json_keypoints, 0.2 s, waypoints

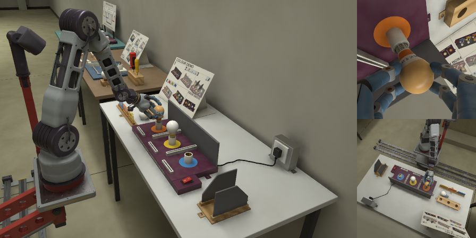R 808 231 144, 79 13 -60, 20 86 46, 42, tips 19 -30 146, 18 29 146, -18 28 146, -18 -26 146. Camera 277 -1055 807, 40 79 -46, 90 -44 2
{"arm": {"points": [713.5, 215.2, 215.4, 801.9, 204.4, 129.1, 814.6, 258.3, 158.0], "thumb": [19.2, -29.8, 145.9], "index": [18.4, 28.7, 145.8], "middle": [-18.4, 27.6, 145.5], "ring": [-18.4, -26.2, 145.7]}}

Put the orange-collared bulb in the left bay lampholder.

{"arm": {"points": [712.0, 215.3, 211.1, 803.1, 211.5, 129.5, 812.3, 252.6, 151.9], "thumb": [18.3, -13.0, 141.6], "index": [20.4, 6.2, 139.0], "middle": [-16.4, 6.3, 139.0], "ring": [-16.4, -5.9, 138.8]}}
